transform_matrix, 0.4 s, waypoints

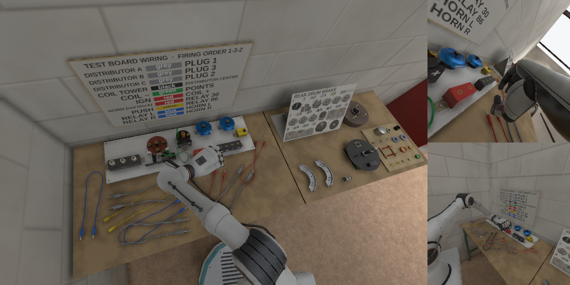R 691 233 91, 19 -46 -87, 53 -70 48, 7, tips 25 46 154, 25 88 157, 9 61 105, -14 57 94, -31 56 84. Base. Camera 360 365 989, 43 -14 -89, -9 -99 11
matrix: 0.825 0.533 0.187 0.691 0.553 -0.696 -0.458 0.233 -0.114 0.481 -0.869 0.091; gripper: 0.007; thumb: 0.025 0.046 0.154; index: 0.025 0.088 0.157; middle: 0.009 0.061 0.105; ring: -0.014 0.057 0.094; little: -0.031 0.056 0.084
base: 0.000 0.000 0.000

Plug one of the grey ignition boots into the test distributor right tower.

matrix: 0.985 0.135 0.107 0.668 0.167 -0.908 -0.384 0.183 0.046 0.396 -0.917 0.075; thumb: 0.025 0.046 0.155; index: 0.025 0.087 0.157; ring: -0.014 0.057 0.093; little: -0.030 0.056 0.085
